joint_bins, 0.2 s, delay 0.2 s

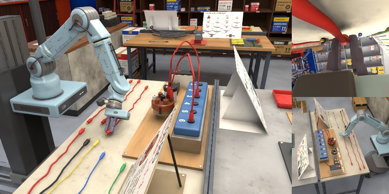R joints 9 49 -2 110 -93 54 -42, 529 -231 26, -2 -73 -68, 100 -4 1, 14. Torso joints 437. Base. Camera 943 -998 575, -27 86 -43, 96 29 -3

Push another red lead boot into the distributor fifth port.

149 116 153 108 178 145 84 0 128 128 128 128
